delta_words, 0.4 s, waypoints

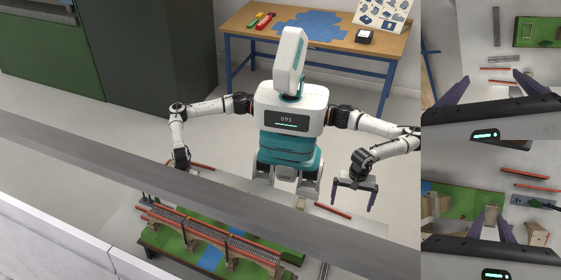R -211 1335 1185, 0 100 0, -88 0 47, 36. L 477 1223 989, 0 100 0, -94 0 33, 128. Base. Camera 1444, -5 64 76, 100 8 0

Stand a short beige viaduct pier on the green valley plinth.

R left 1 down 12 tipaway 0 close 6 L right 0 B500500500
